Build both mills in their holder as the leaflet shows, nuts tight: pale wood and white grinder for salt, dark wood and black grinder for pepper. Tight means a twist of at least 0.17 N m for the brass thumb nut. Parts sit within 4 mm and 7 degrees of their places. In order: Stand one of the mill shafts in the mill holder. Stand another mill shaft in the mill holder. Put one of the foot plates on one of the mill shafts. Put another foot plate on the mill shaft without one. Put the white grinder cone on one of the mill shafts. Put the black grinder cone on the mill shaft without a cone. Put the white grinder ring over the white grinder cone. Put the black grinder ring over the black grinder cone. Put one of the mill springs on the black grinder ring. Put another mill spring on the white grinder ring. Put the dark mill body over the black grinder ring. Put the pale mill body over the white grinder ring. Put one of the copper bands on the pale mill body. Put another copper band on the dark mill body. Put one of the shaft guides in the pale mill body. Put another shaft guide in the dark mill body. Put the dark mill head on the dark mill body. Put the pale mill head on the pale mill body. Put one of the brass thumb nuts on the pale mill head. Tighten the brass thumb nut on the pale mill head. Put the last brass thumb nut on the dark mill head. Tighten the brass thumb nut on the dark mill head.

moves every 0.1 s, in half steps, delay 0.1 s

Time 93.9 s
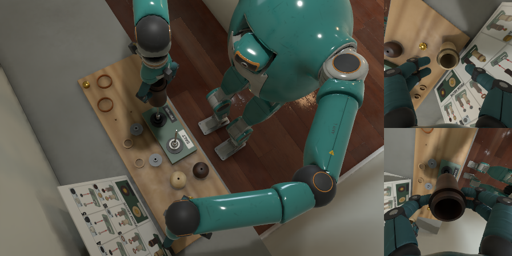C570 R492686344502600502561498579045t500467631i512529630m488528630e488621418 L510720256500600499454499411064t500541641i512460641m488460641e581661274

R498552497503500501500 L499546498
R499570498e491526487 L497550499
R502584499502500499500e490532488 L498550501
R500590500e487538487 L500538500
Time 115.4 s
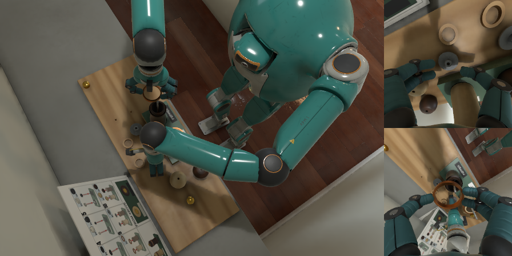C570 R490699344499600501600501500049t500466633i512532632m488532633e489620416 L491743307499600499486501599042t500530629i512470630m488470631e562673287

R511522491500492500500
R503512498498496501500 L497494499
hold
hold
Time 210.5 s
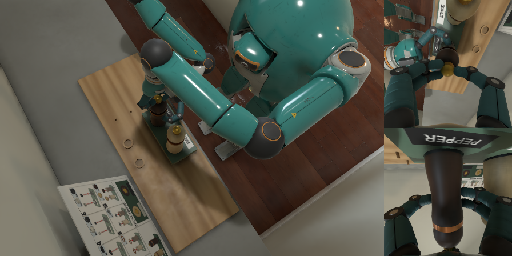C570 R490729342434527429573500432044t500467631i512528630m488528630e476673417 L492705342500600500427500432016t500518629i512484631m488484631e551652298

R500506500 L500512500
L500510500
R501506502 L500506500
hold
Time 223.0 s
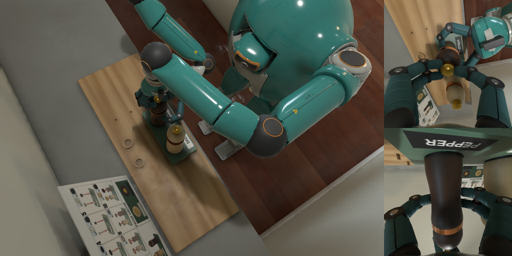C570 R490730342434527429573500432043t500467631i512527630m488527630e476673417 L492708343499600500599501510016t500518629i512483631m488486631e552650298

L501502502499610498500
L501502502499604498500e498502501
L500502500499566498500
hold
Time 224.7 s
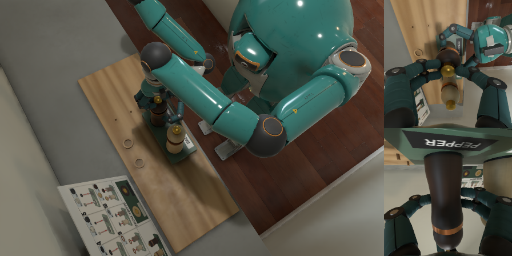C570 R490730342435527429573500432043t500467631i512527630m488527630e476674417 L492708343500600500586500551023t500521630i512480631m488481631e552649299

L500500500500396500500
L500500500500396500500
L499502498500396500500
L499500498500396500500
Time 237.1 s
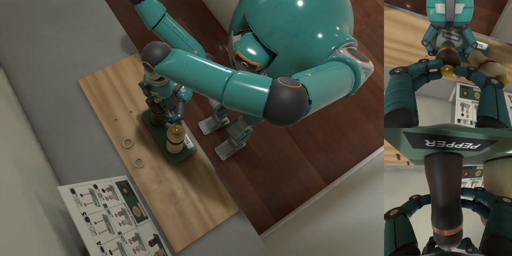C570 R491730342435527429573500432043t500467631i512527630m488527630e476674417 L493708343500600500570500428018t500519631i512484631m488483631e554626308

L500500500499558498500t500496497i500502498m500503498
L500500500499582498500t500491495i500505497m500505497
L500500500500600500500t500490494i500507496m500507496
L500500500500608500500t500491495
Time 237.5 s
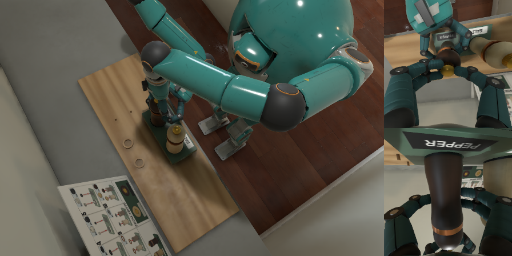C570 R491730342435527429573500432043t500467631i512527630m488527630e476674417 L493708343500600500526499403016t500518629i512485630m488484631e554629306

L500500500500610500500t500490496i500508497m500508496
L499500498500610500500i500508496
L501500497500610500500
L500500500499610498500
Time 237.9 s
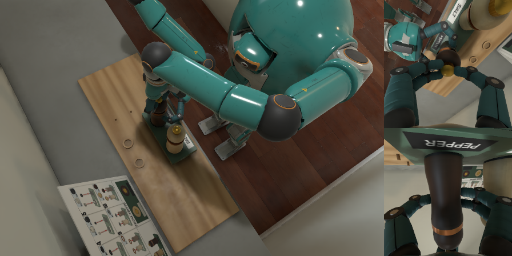C570 R491730342435527429573500432043t500467631i512527630m488527630e476674417 L493708343500600500447500415016t500518629i512485631m488484631e553634303

L500500500499610498500
L500500500500610500500e499512496
L500500500501608502500
L500500500500610500500
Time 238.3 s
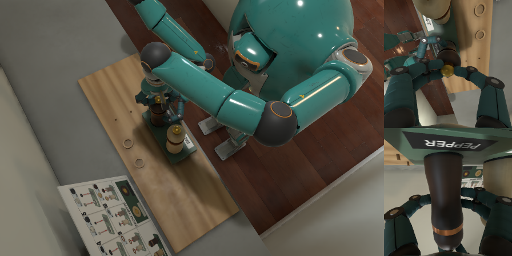C570 R491730342435527429573500432043t500467631i512527630m488527630e476673417 L493708343500600500400500493016t500518630i512484631m488484631e553639301

L500500500498610501500
L498502501500610500500
L499502498500610500500
L500500500500612500500
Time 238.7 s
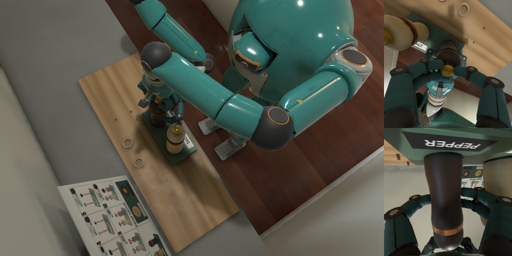C570 R491730342435527429573500432043t500467631i512527630m488527630e476673417 L492708343501600500421501561016t500518630i512484631m488484631e552642300

L500500500500610500500e499508496
L498502501500610500500
L498502501500610500500i500509496m500509495
L500500500502612499500
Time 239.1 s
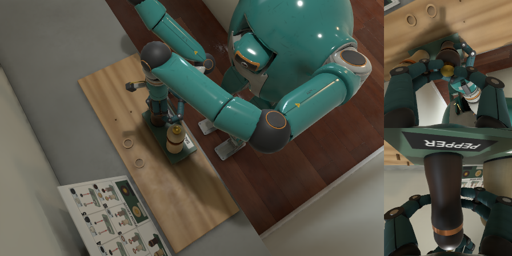C570 R491730342435527429573500432043t500467631i512527630m488527630e476674417 L492708343500600499492501600016t500518630i512485631m488484631e552645300

L500502500502610499500
L500502500503608501500
L501502502500610500500e502506499
L500502500500610500500
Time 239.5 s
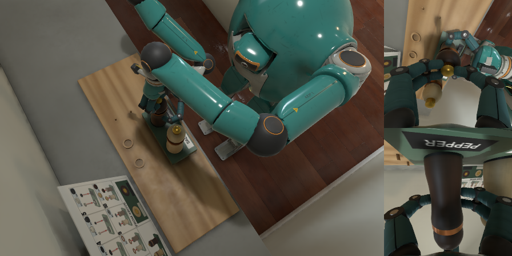C570 R490730342435527429573500432043t500467631i512527630m488527630e476674417 L492708343500600500568500574016t500518630i512485631m488484631e552648299

L500502500500612500500
L500502500502612499500
L501502502501610497500
L500502500499610498500
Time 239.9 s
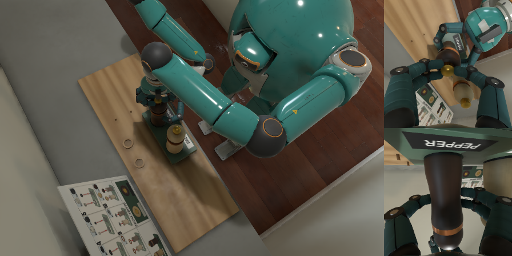C570 R491730342435527429573500432043t500467631i512527630m488527630e476673417 L492708343500600500599500489016t500518630i512485631m488484631e551651299

L500502500500604500500
L500502500500566500500
hold
hold
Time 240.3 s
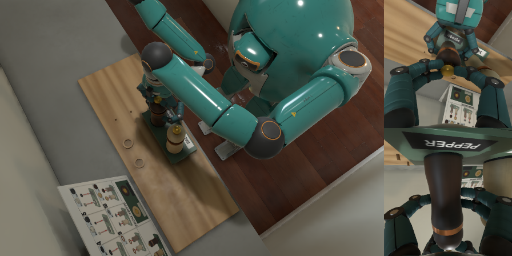C570 R491730342435527429573500432043t500467631i512527630m488527630e476673417 L492708343500600500582500443016t500518630i512485631m488484631e551652298

hold
Rt500511497i500491497m500490495 L500502500500498500500t500496498i500505498m500505498
Rt500512497i500490497 L500502500500492500500t500500501i500501500m500501500
Rt500512496 L500502500499472498500t500502500i500498500m500498500
Rm500490496 L500502500499450498500t500503500i500497500m500497500e499488503
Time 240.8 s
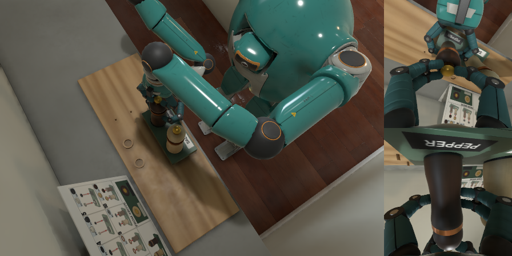C570 R491730342435527429573500432043t500467631i512527630m488526629e476673417 L492708343500600500585500447017t500519630i512485631m488484631e552652298

L500500500500424500500i500496500m500497500
L499498498500404500500
L497498499500398500500m500498500
L498500501500396500500
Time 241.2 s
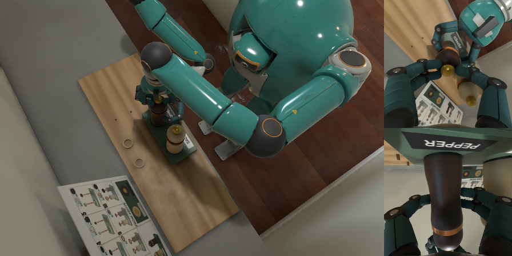C570 R491730342435527429573500432043t500467631i512527630m488526629e476674417 L492708343500600499600500504023t500521630i512481631m488481631e551650299

L500500500500394500500
L499500498500396500500
L499500498500396500500t500499500
L500500500500396500500
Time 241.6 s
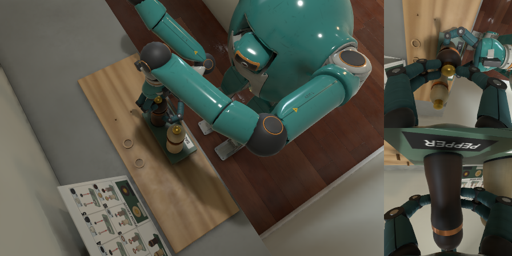C570 R491730342435527429573500432043t500467631i512527630m488526629e476673417 L492708343501600500559500580024t500522630i512481631m488480631e552648299

L500500500500396500500e504484502
L500500500500398500500
L499500498498396501500
L502502499500396500500t500500499
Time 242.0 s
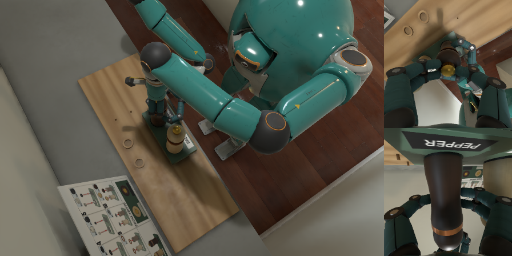C570 R491730342435527429573500432043t500467631i512527630m488526629e476673417 L492708343501600500495500600023t500521630i512481631m488480631e552645300

L502500499500396500500
L500500500500396500500
L500500500500394500500
L500500500500396500500e502480503
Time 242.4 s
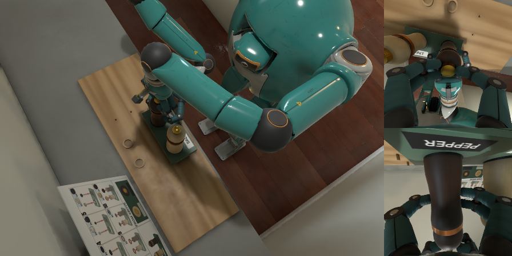C570 R491730342435527429573500432043t500467631i512527630m488526629e476673417 L492708343500600500426500567024t500521629i512481631m488480631e552643300

L500500500500396500500
L500500500500394500500
L500498500500396500500
L500500500500396500500
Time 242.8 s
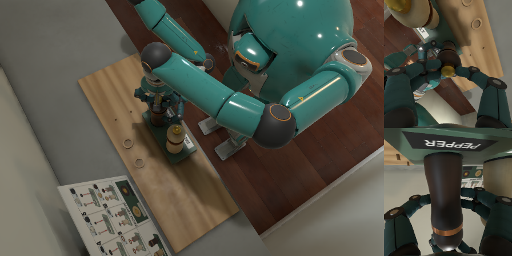C570 R491730342435527429573500432043t500467631i512527630m488526629e476674417 L492708343500600500400500494023t500521629i512481631m488480631e553640301

L500502500500396500500
L501500502500398500500
L501500502500396500500
L500500500500396500500e502478511
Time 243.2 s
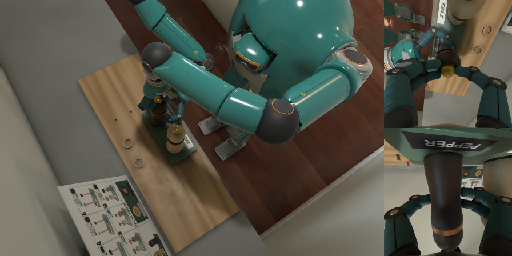C570 R491730342435527429573500432043t500467631i512527630m488526629e476674417 L493708343500600500433500425023t500521629i512481631m488480631e553637302

L500500500500396500500
L498500501500396500500
L498502501500396500500
L498500501500394500500
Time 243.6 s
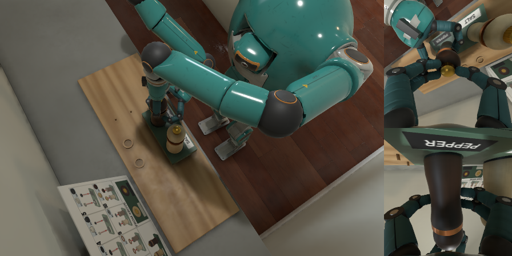C570 R491730342435527429573500432043t500467631i512527630m488526629e476674417 L493708343500600500506500400023t500521629i512481631m488480631e553632304

L500498500500396500500
L500500500500402500500e504474517
L500500500500438500500
hold
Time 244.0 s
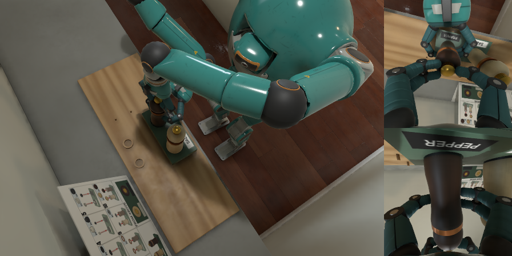C570 R491730342435527429573500432043t500467631i512527630m488526629e476674417 L493708343500600499571499430023t500521629i512481631m488480631e554627308

L500502500500498500500
hold
Rm500491497
L500500500t500496501i500505500m500505500
L501500502t500495501
Lt500500501i500505500m500506500
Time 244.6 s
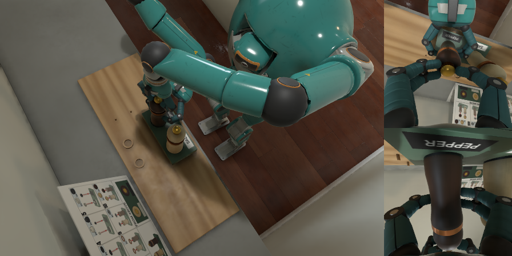C570 R491730342435527429573500432043t500467631i512527630m488526629e476673417 L493708343500600500573499432022t500521629i512481631m488481631e554627308

L501500502500502500500t500501499i500501499m500501499
Lt500494496i500505497m500505497
L500500500500502500500t500486492i500509495m500509494
Lt500486492i500510495m500510494
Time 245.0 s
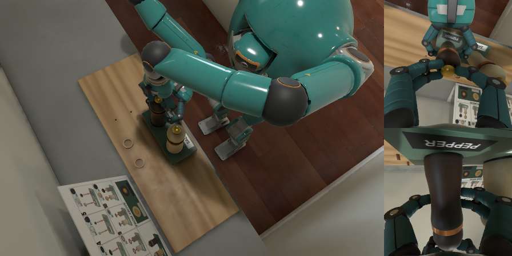C570 R491730342435527429573500432043t500467631i512527630m488526629e476673417 L493708343500600499573499431017t500519629i512485630m488484631e554627308

L500500500500504500500t500487493m500511494
L500500500500506500500
L500500500500512500500i500511495m500512494
L500500500500526500500t500487493
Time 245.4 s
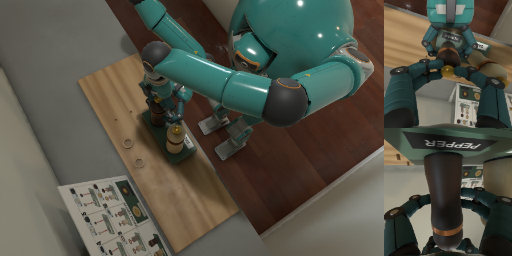C570 R491730342435527429573500432043t500467631i512527630m488526629e476673417 L493708343500600500571500429016t500518629i512485630m488484631e554627308

L502500499500560500500
L502500499499592498500t500486492m500513493
L501500497499606498500i500512494
L501500497500610500500t500485491i500513493m500515492
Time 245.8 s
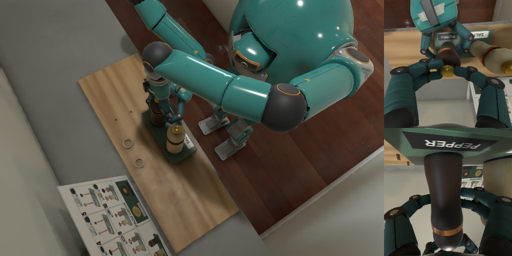C570 R491730342435527429573500432043t500467631i512527630m488526629e476673417 L493708343500600500525500403016t500518629i512485631m488484631e554631305

L501500497500610500500t500483490i500514492m500516491
L499500498500610500500
L499500498498610501500
L499500498498610501500t500484490e498512497
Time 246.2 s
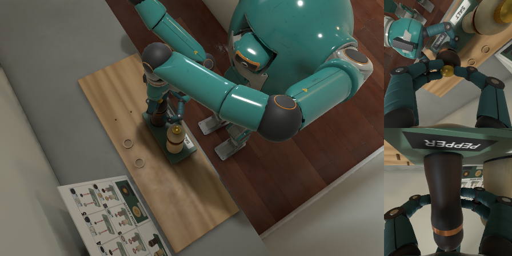C570 R491730342435527429573500432043t500467631i512527630m488526629e476673417 L493708343500600500455501411016t500518629i512485631m488484631e554635303

L499500498499612498500
L497500499500610500500
L498500501500610500500
L500500500500612500500
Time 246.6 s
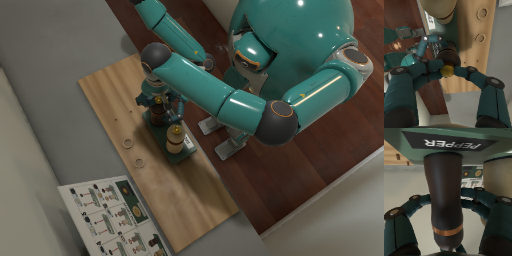C570 R491730342434527429573500432043t500467631i512527630m488527630e476673417 L493708343501600500401501484016t500518629i512485631m488484631e553640301

L499500498500610500500
L497500499501608502500
L498500501501588502500
L498500501500568500500e499502498
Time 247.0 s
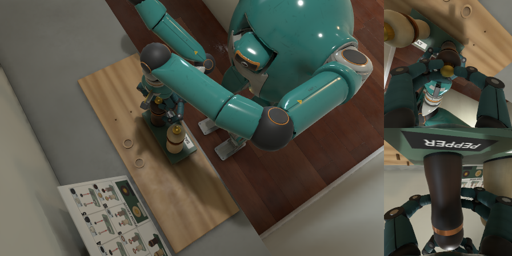C570 R490730342434527429573500432043t500467631i512527630m488527630e476673417 L492708342501600500415501553016t500518629i512485631m488484631e552643300

L498500501498560501500
L498500501500560500500
L500500500500560500500
L500502500501558502500
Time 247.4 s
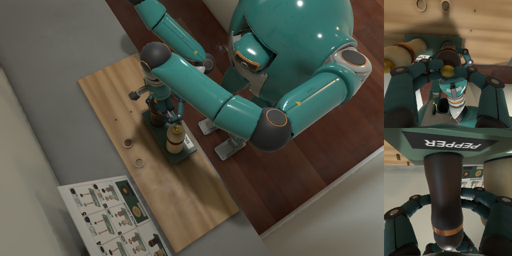C570 R490730342434527429573500432043t500467631i512527630m488527630e476674417 L492708343501600499456501590016t500518629i512485631m488484631e552644300

L500502500501558502500
L500502500500558500500
L499502503502558499500
L499502503502558499500
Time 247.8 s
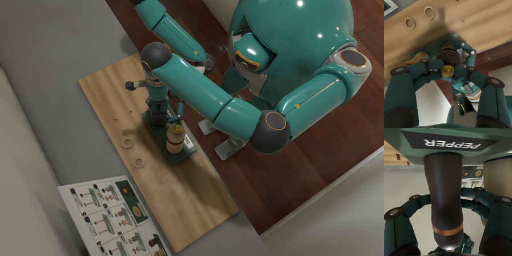C570 R490730342434527430573500432043t500467631i512527630m488527630e476674417 L492708343500600499493501600016t500518629i512485631m488484631e552645300

L500502500500558500500
L501502502500560500500
L499502503502560499500
L499502503502556499500e500502500
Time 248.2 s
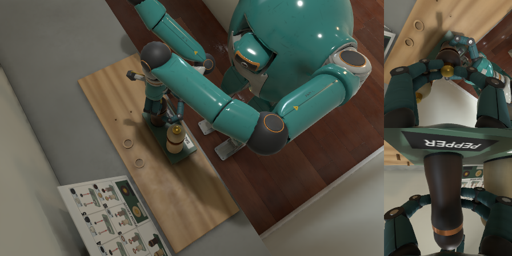C570 R490730342434527430573500432043t500467631i512527630m488527630e476674417 L492708343500600499536501593016t500518629i512485631m488484631e552647299

L500502500502542499500
L500502500500528500500
L500502500500522500500
L501502502502520499500
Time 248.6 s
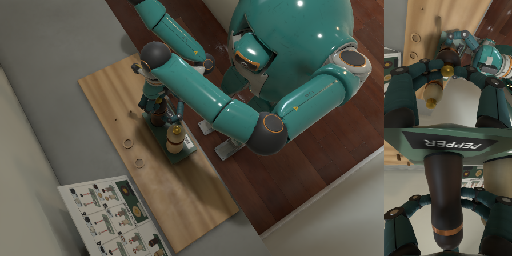C570 R490730342434527430573500432043t500467631i512527630m488527630e476674417 L492708343500600499564501577016t500518629i512485631m488484631e551647299

L501502502502520499500
L500502500502520499500
L501502502502520499500
L501502502500520500500
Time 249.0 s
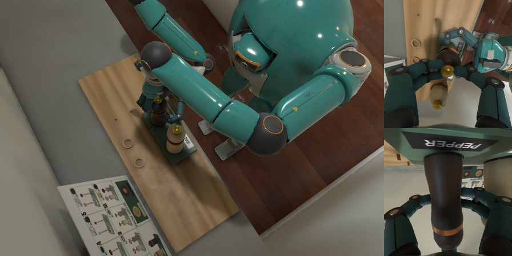C570 R490730342434527430573500432043t500467631i512527630m488527630e476674417 L492708343500600499574500567016t500518629i512485631m488484631e551648299

L499502503500522500500
L499502503502522499500
R500500500500500500500 L500500500500494500500
hold
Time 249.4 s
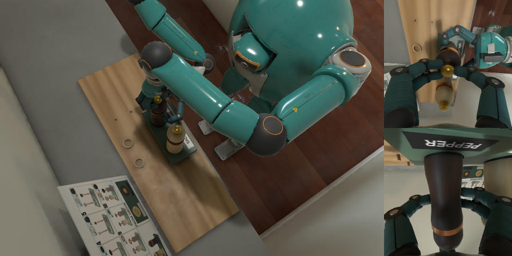C570 R490730342434527430573500432042t500467631i512527630m488526630e476674417 L492708343500600499583501555016t500518629i512484631m488484631e551649299

hold
hold
hold
L500500500502514499500t500487493i500513494m500514492
L500500500502530499500t500489495i500511495m500512493
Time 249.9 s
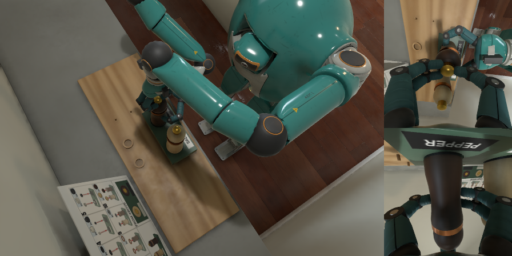C570 R490730342434527430573500432042t500467631i512527630m488526630e476674417 L492708343499600499581501559016t500518629i512484631m488484631e552648299

L500500500499538498500t500488493i500512494m500512492
L501500502499538498500t500486492i500513493m500513491
L499500503500526500500t500484491i500515493m500513491
Lt500483490i500516492m500513491
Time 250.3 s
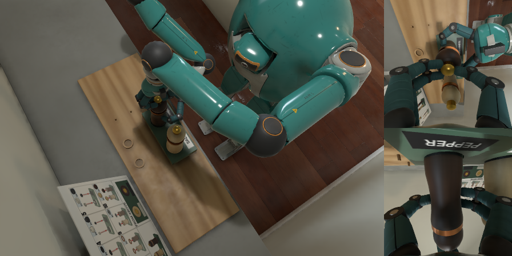C570 R490730342434527430573500431042t500467631i512527630m488526630e476674417 L492708343500600499593501536015t500518630i512484631m488487631e552649299

hold
L501500502
L501500502502502499500
L501500502502516499500
L501500502499530498500
